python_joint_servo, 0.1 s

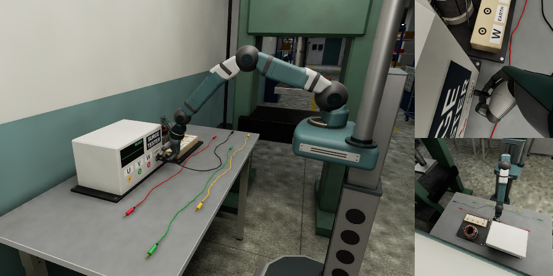R joints -18 62 77 23 127, 696 220 53, 41 63 -66, -8 -69 -72, 1, tips 17 35 106, 19 56 108, 6 45 63. Torso joints 707. Base. Camera -15 1090 572, 45 -83 -34, -87 -48 2
arm.servo_j([-0.306, 1.089, 1.352, 0.404, 2.215])
arm.gripper.move(0.001)
arm.move_thumb(0.017, 0.035, 0.106)
arm.move_index(0.019, 0.056, 0.108)
arm.move_middle(0.006, 0.045, 0.063)
torso.move(0.707)
base.move(0.000, 0.000, 0.000)

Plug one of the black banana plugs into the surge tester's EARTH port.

arm.servo_j([-0.306, 1.107, 1.310, 0.427, 2.216])
arm.gripper.move(0.000)
arm.move_thumb(0.020, 0.054, 0.095)
arm.move_index(0.023, 0.037, 0.096)
